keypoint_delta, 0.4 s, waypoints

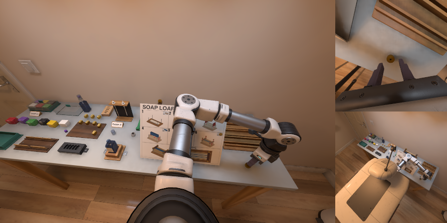R 416 567 254, -1 100 1, 83 1 56, 42. Base. Camera 1487, 0 68 73, 100 0 0

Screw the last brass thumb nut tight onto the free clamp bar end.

R498545499501499499501500498 B500500500
